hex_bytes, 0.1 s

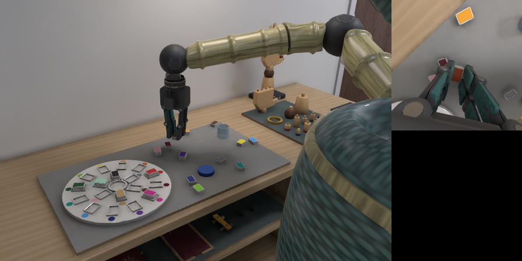R -63 504 1022, 0 100 0, 93 0 -36, 20. Camera 578, 0 44 90, 100 0 0

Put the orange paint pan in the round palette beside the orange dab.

6DA7B97F77FE802819DC5
